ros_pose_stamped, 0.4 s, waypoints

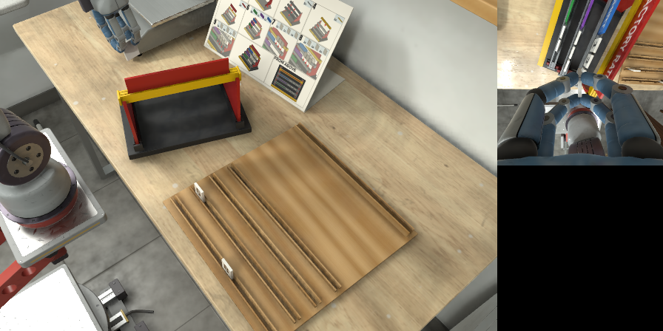R 599 60 285, 9 -11 -99, 9 -99 12, 1, tips 19 -8 146, 18 8 146, -18 5 146, -18 -6 145. Base. Camera 332 -745 900, 36 47 -80, 79 -61 0
pose: {position: {x: 0.5988, y: 0.0603, z: 0.2853}, orientation: {x: 0.996, y: 0.049, z: 0.044, w: 0.058}}
gripper: {position: 0.0007}
thumb: {thumb_x: 0.0189, thumb_y: -0.0084, thumb_z: 0.1459}
index: {index_x: 0.0184, index_y: 0.0083, index_z: 0.1462}
middle: {middle_x: -0.0184, middle_y: 0.0051, middle_z: 0.1456}
ring: {ring_x: -0.0184, ring_y: -0.0058, ring_z: 0.1455}
base: {forward: 0.0000, left: 0.0000, turn_left: 0.000}

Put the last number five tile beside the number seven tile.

pose: {position: {x: 0.6101, y: 0.1217, z: 0.2044}, orientation: {x: 0.991, y: -0.104, z: 0.061, w: 0.053}}
gripper: {position: 0.0000}
thumb: {thumb_x: 0.0188, thumb_y: 0.0025, thumb_z: 0.1407}
index: {index_x: 0.0184, index_y: -0.0074, index_z: 0.1385}
middle: {middle_x: -0.0184, middle_y: -0.0093, middle_z: 0.1380}
ring: {ring_x: -0.0184, ring_y: 0.0085, ring_z: 0.1381}
